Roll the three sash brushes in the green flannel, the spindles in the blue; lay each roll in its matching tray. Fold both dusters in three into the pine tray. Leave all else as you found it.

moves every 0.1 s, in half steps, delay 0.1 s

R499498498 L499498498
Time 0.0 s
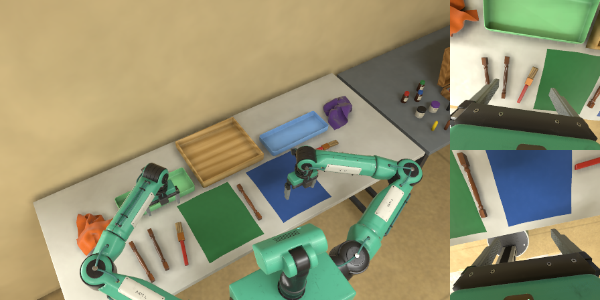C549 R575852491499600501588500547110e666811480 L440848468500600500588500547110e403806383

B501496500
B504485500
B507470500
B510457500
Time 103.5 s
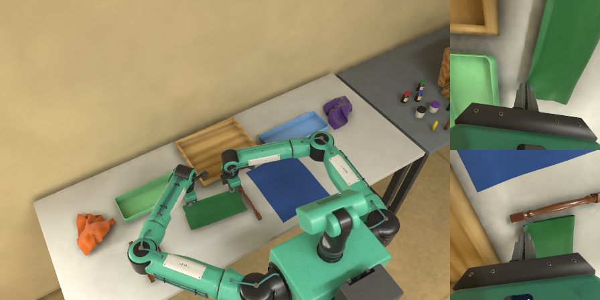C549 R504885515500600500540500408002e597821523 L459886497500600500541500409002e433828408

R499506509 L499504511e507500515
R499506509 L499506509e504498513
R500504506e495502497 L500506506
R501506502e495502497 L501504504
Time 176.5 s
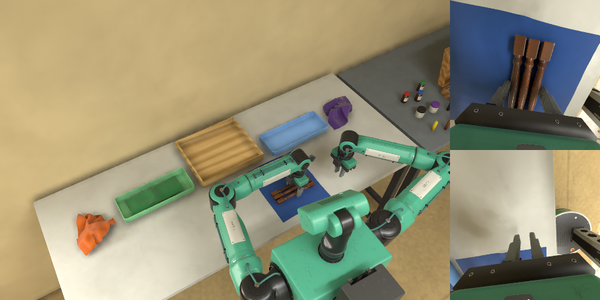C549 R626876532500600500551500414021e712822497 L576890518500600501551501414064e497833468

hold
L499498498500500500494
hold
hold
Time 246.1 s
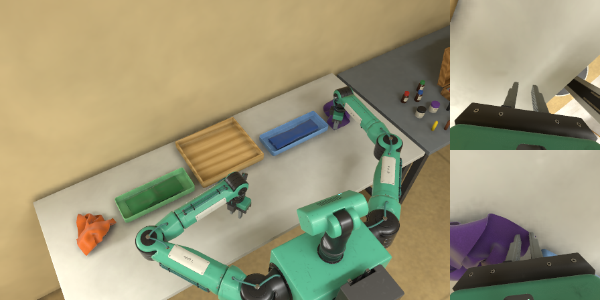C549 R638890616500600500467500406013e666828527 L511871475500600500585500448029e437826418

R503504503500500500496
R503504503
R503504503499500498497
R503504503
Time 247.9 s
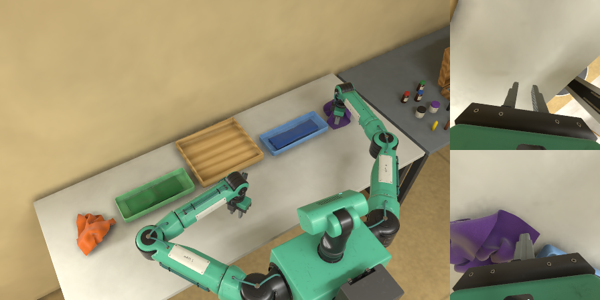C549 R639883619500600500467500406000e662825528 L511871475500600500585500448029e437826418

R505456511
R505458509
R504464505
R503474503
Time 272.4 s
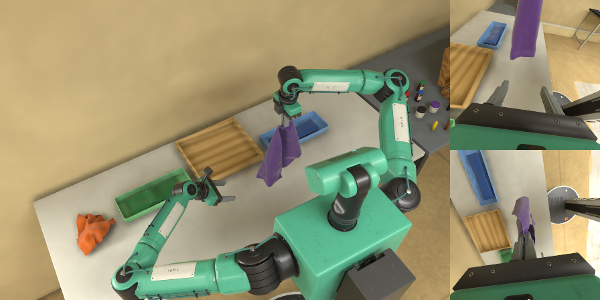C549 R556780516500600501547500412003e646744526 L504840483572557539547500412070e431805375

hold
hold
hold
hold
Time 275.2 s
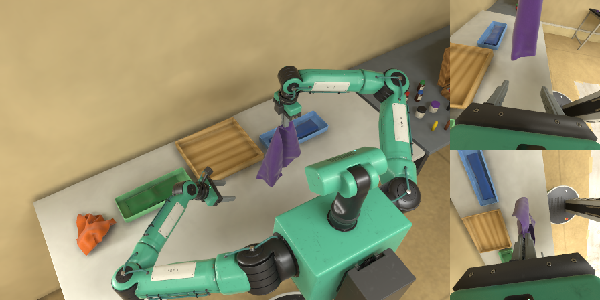C549 R556780516500600501547500412003e646744526 L504840483572557539547500412070e431805375

hold
hold
hold
hold
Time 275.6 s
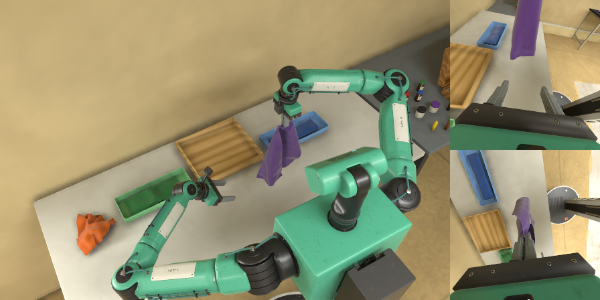C549 R556780516500600501547500412003e646744526 L504840483572557539547500412070e431805375

hold
hold
hold
hold
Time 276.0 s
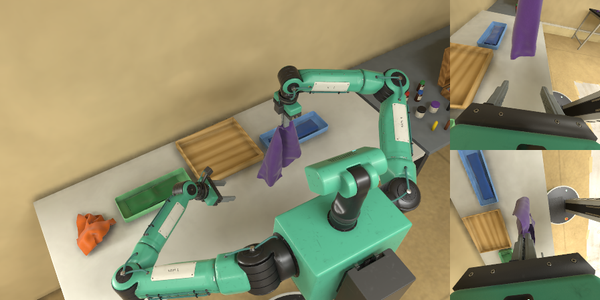C549 R556780516500600501547500412003e646744526 L504840483572557539547500412070e431805375

R504498499500494500500 L506498505
R504498499500488500500 L510498514
R504498499501484502500 L513496523e502500533
R504498499499480502500 L516496531500500500497
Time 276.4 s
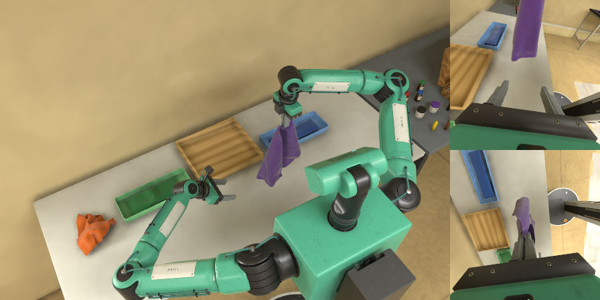C549 R556780516500600501553501415003e646745527 L506840486572557539547500412070e431806378

R504498499498478501500 L516498533
R501500498500476500500 L516498533
R501500498500476500500 L516498533
R503498497500478500500 L516498533
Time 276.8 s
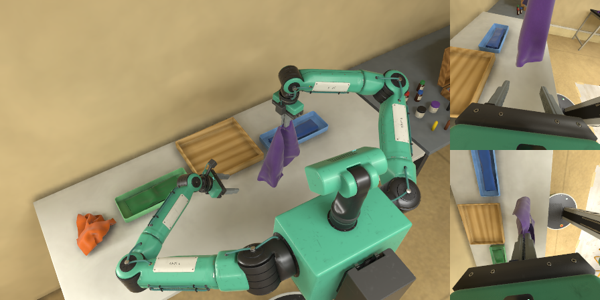C549 R556780516500600500567501426003e646746527 L509840493572557539547500412067e433807386

R504496499500478500500 L516496531
R504498499500478500500 L516496531501500502497
R501498498500478500500 L516496533
R501498498500476500500 L516498533500500500500
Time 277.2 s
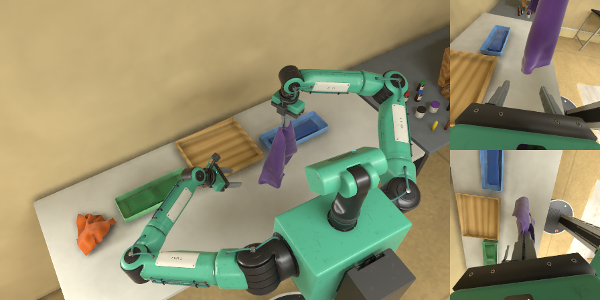C549 R556780516500600500579501439003e646747527 L512839501572557539547500412064e434809394

R501498498500476500500e498500501 L516498533
R504498499500478500500e501490498 L516498533
R504498499500478500500 L516496531
R503498497500478500500 L516496531
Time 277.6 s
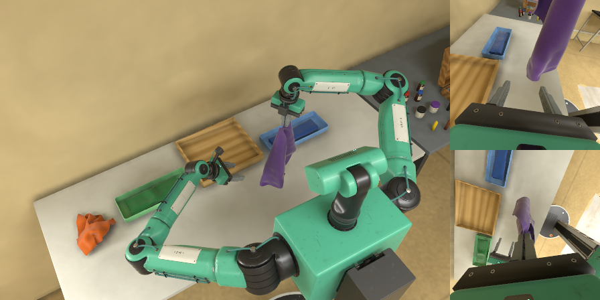C549 R556780517500600500588500453003e646746527 L515839508572557538547500412064e437810401

R501498498498476501500 L516496533500500500497
R501498498498478501500 L514498533
R502498499500478500500 L516498533
R501498498500478500500e498498499 L516496531
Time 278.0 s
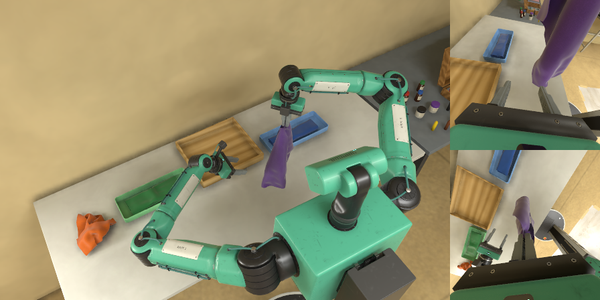C549 R556780517500600500594500467003e646748527 L518839515573557538547500412061e440811409

R501498498500482500500 L511496524e511496530
R503498497500488500500e501492498 L509496516
R503498497500492500500 L504498507
hold
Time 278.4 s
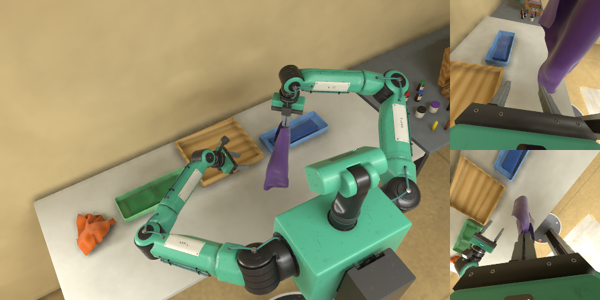C549 R557780517500600500597500477003e647746527 L519839519572557538547500412061e442810413

hold
hold
hold
hold
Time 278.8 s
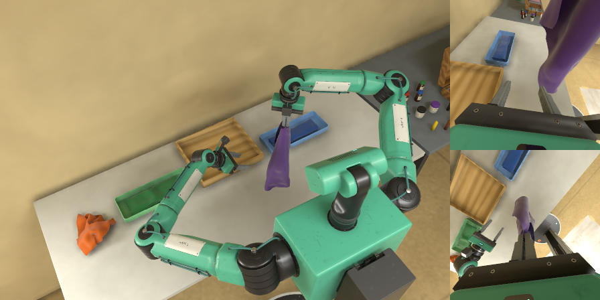C549 R557780517500600500597500477003e647746527 L519839519572557538547500412061e442810413

hold
hold
hold
hold
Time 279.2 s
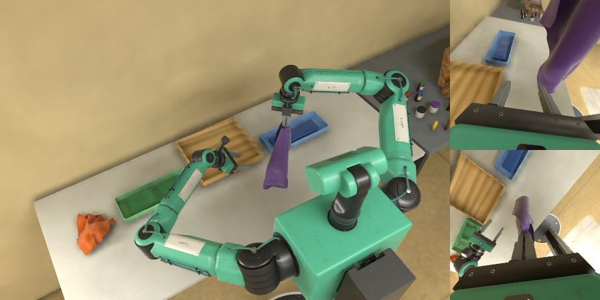C549 R557780517500600500597500477003e647746527 L519839519572557538547500412061e442810413

hold
hold
hold
hold
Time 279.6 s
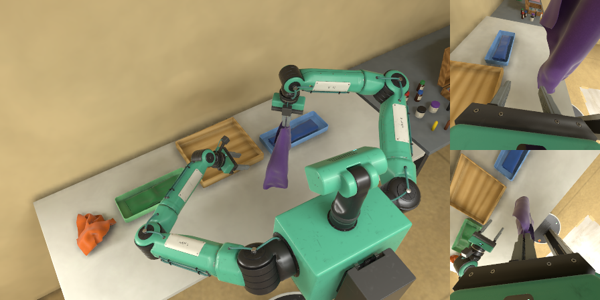C549 R557780517500600500597500477003e647746527 L519839519572557538547500412061e442810413

hold
hold
hold
hold
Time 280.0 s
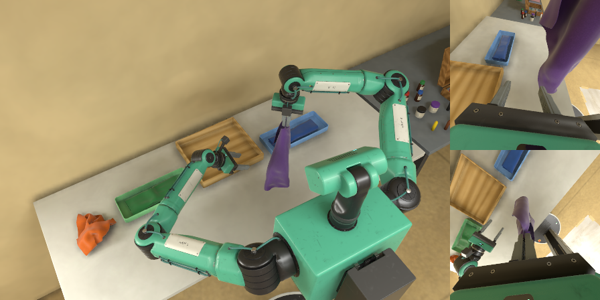C549 R557780517500600500597500477003e647746527 L519839519572557538547500412061e442810413

hold
hold
hold
hold
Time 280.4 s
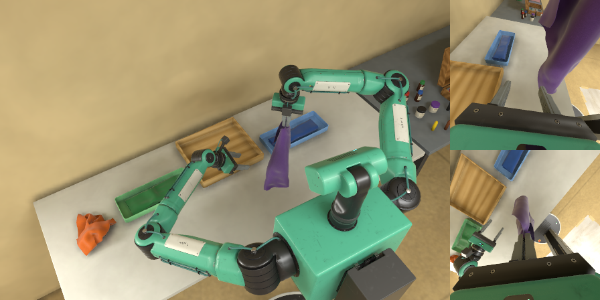C549 R557780517500600500597500477003e647746527 L519839519572557538547500412061e442810413

hold
hold
hold
hold
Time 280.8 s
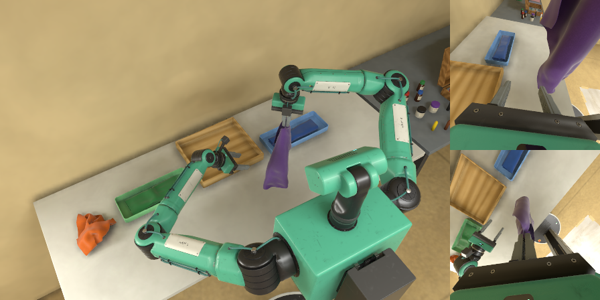C549 R557780517500600500597500477003e647746527 L519839519572557538547500412061e442810413

hold
L506488500
L513478502500500500497
R501498498 L523466506
L529458506
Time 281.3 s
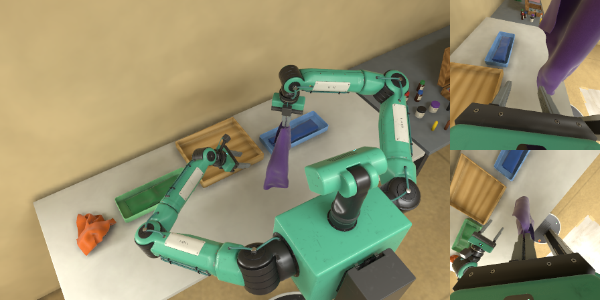C549 R557780517500600500597500477003e647746527 L523834520573557538547500412058e442809415

L530454508
L530454508
L529454506
L529456506
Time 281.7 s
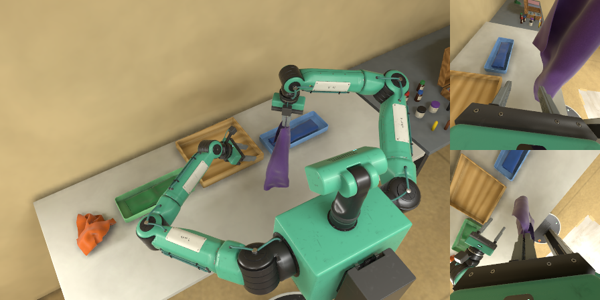C549 R557780517500600500597500477003e646746527 L529825522572557538547500412058e443805420

L522464504e505476522
L518474503e506482519
L508484500
L504492499
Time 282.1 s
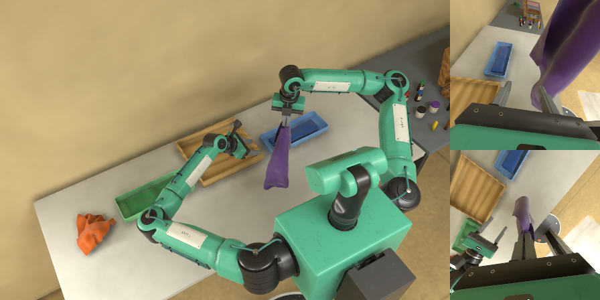C549 R557780517500600500597500477003e646746527 L532820523572557538547500412058e444801423

hold
hold
L508494498503500497496
L516488497506500492491
L527482498508500485500
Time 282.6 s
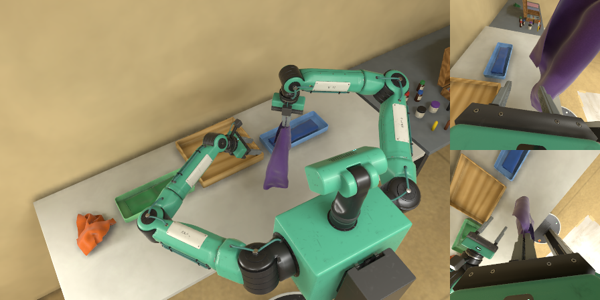C549 R557780517500600500597500477003e646746527 L533819523574555539547500412049e444802423

L533478498509500483494
L535476498511498480500
L535476498511498480497
L536480502509500483500
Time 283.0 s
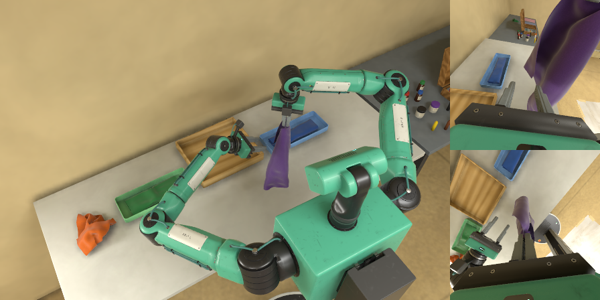C549 R557780517500600499597500477003e647746527 L540815523580541543548500412040e446808422

L537488505509500487500
L536498508506500492500
L533506511
L531510513e518502526
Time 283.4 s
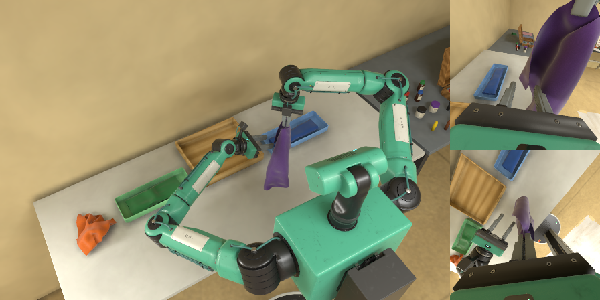C549 R557780517500600500597500477003e646746527 L546814525583534545548500412040e450813425

L531510512
L526506509
L518504505
L511502501
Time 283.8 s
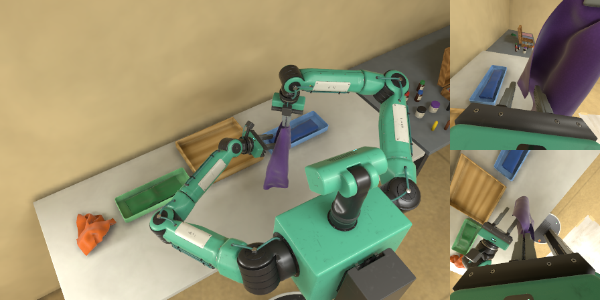C549 R557780517500600499597500477003e646746527 L552816528583534545548500412040e453813429

hold
hold
hold
hold
L499498498500500500460
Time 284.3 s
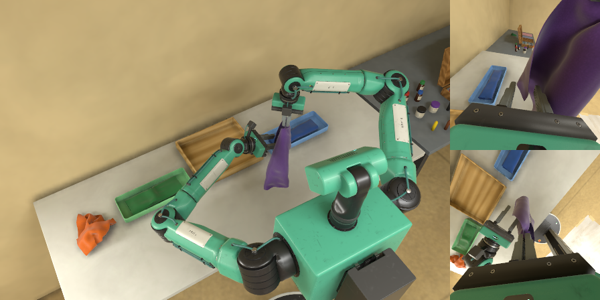C549 R557780517500600500597500477003e646746527 L553816528583534545548500412040e453813429

hold
hold
hold
hold
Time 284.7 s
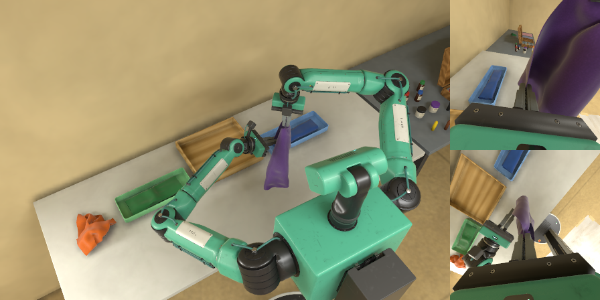C549 R557780517500600499597500477003e646746527 L553816528583534545548500412002e453813429

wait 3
R499498498500496500500 L491496490497500505500
R499500498500490500500 L480494483495500510500
R499502496500484500500 L465490475491500513500
R500502494502478499500 L457488469491500517500
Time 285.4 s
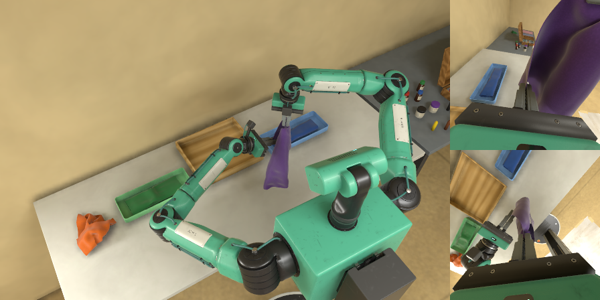C549 R557780517500600499599500483003e646747527 L549815526581540544548500412002e450808428

R499500496502476499500 L451488469491500519500
R499502496500476500500 L450488467489500520500e471452482
R499504498500476500500 L452488467489500520500e474450483
R501504498500476500500 L457484467489502520500
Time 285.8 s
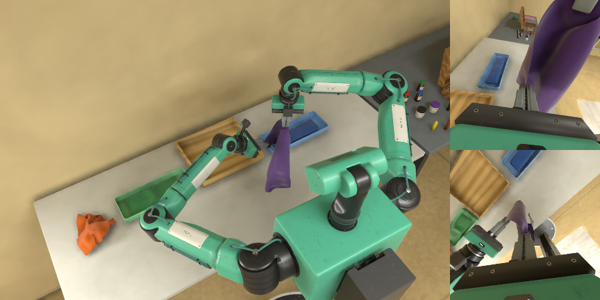C549 R556781517500600500600500501003e646748528 L538813519574554540548500412002e443798423

R501504498500478500500 L461482468487502521500
R501502498500480500500 L466480471488500522500
R501502498500480500500 L471480473489500524500
R501504496500482500500 L475478474487500525500
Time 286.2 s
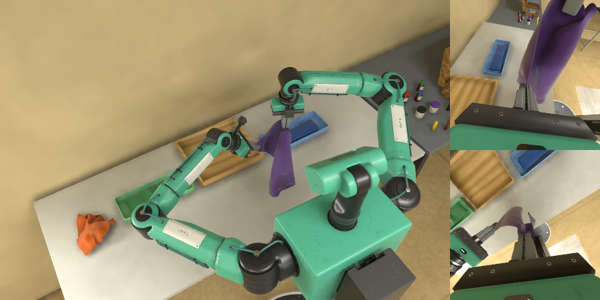C549 R556782517500600500599500517003e645750528 L530810513564569535547500412002e440789421

R501504498500482500500e498502501 L478474475487500525500
R501504498500482500500 L480474475487500525500
R501504498500484500500 L480474475486500523500
R501504498500484500500e496504501 L480474475486500523500e505448509
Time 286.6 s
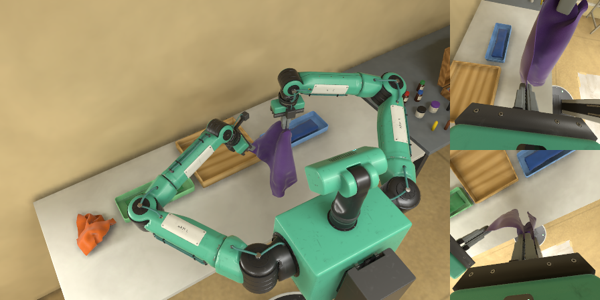C549 R556783516500600500596500528003e645750528 L526805509552581528547500412002e440778423

R501504498500482500500 L478472475489500524500
R501504498500482500500e502496499 L480472475489500524500
R501504498500482500500e501490498 L482472474487500525500
R501504498500482500500 L484468474487500525500
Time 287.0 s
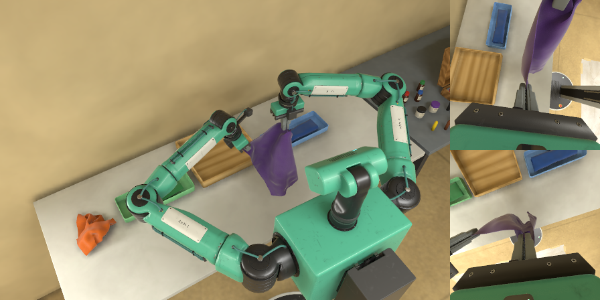C549 R556785517500600500591500542003e646749528 L521799503535592519547500412002e441767424

R501506498500482500500e502498499 L485468473487500525500
R501506498500480500500 L487466472486500523500
R501504498500480500500 L487464472486500523500
R501504498500480500500 L488466474488500522500
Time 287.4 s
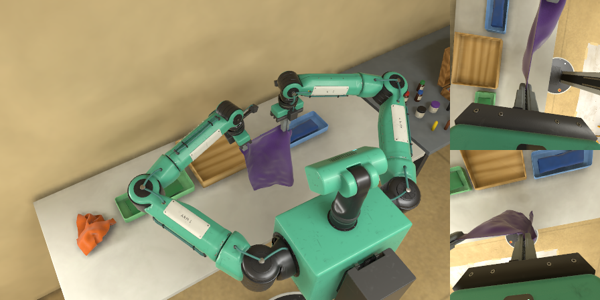C549 R556786516500600500585500553003e646749528 L518793499521597511547500412002e444757427

R501504498500484500500 L491472478489500520500
R504502499500488500500 L492478481492500515500
R504500501502494499490
L496496495499500504500
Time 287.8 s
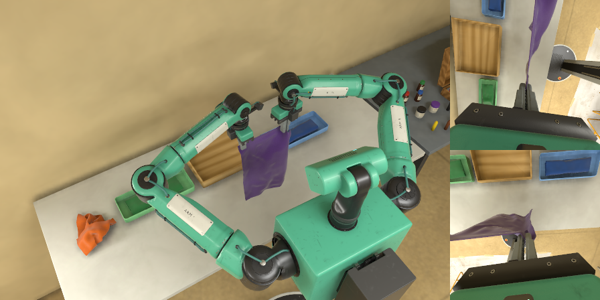C549 R556787516499600500578501562005e646750528 L517788495508600504547500412002e447751429

R504500501501502498500
L494498495
hold
hold
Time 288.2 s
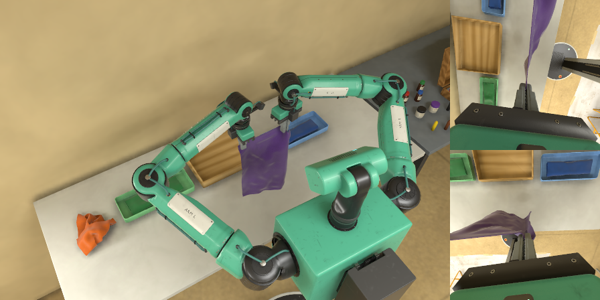C549 R555787516499600500578501563003e646750528 L517788495507600505547500412002e447751429

hold
hold
hold
hold
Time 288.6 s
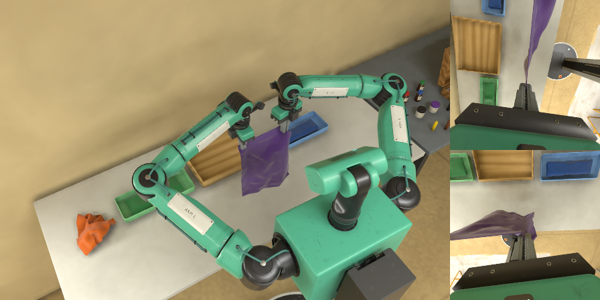C549 R555787516499600500578501563003e646750528 L517788495507600505547501412002e447751429

hold
hold
hold
hold
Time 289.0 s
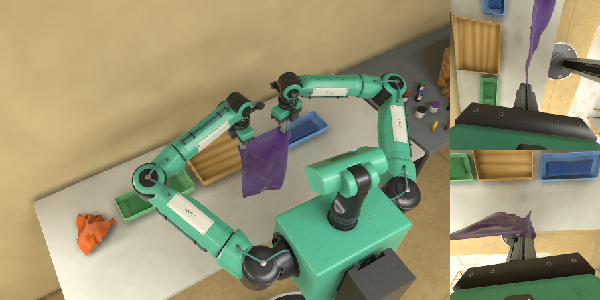C549 R555787516499600500578501563003e646750528 L517788495507600505547501412002e447751429

hold
hold
hold
hold
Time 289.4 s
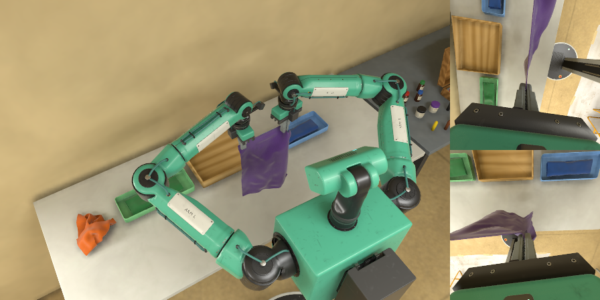C549 R555787516499600500578501563003e646750528 L517788495507600505547501412002e447751429

hold
hold
hold
hold
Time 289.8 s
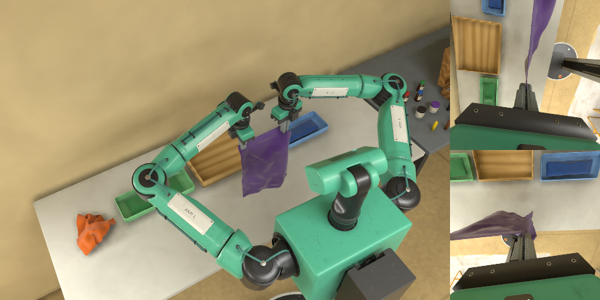C549 R555787516499600500578501563003e646750528 L517788495507600505547501412002e447751429

hold
hold
hold
hold
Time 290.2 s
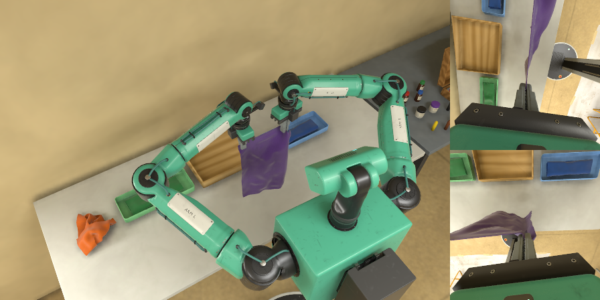C549 R555787516499600500578501563003e646750528 L517788495507600505547501412002e447751429

R506500498 L496500493
R503502491 L497504482498498501500
R502506479 L499508469498496501500
R505514463503504495500 L505514455498494501500
